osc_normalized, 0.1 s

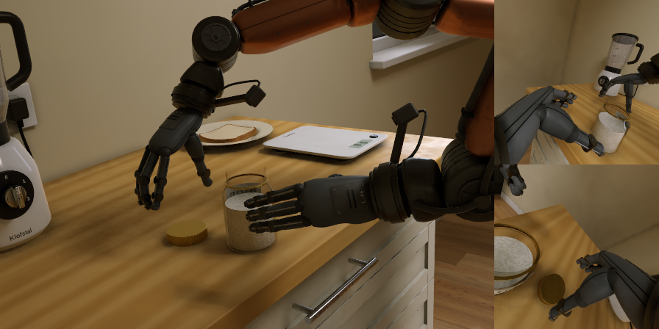R 707 -138 979, 0 0 -100, 76 65 0, 81, tips 13 -10 103, 18 89 104, 3 90 105, -11 90 102. L 573 -13 996, 43 -81 -40, -90 -42 -13, 81, tips 13 10 103, 18 -89 104, 3 -89 105, -11 -90 102. Camera 655 599 1250, -6 -95 -31, -99 9 -9

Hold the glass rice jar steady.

[0.001, -0.003, -0.003, 0.000, 0.000, 0.000, -1.00, 0.000, 0.000, 0.000, 0.000, 0.000, 0.000, 0.000, 0.000, 0.000, 0.000, 0.000, 0.000, 0.007, -0.031, -0.048, -0.070, -0.024, 0.032, -1.00, 0.000, 0.000, 0.000, 0.000, 0.000, 0.000, 0.000, 0.000, 0.000, 0.000, 0.000, 0.000]
